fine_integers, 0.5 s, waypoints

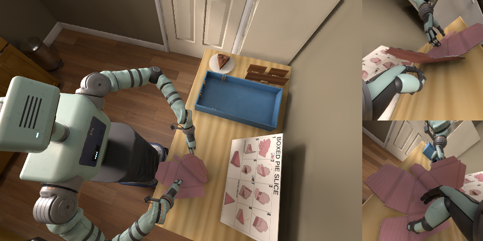R 415 -150 28, 0 1 -100, 52 86 1, 57, tips 14 5 105, 18 75 105, 4 75 106. L 486 67 33, 9 -18 -98, -43 88 -20, 0, tips 27 -66 79, 24 -92 102, 4 -34 54. Base. Camera 505 -107 971, -10 33 -94, 99 11 -6
41451,-14960,2761,-8438,-30228,-230,5731,1350,494,10469,1791,7461,10519,353,7509,10572,48550,6675,3300,-6990,29943,-3026,0,2748,-6557,7943,2392,-9192,10210,426,-3373,5385,0,0,0

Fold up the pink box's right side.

43874,-16203,3001,-4046,-30586,-754,7219,1305,-293,10486,1796,8204,10522,351,8185,10554,38797,7405,6284,-11033,29245,-809,0,2780,-6548,7999,2422,-9267,10195,419,-3363,5446,-2,7,0
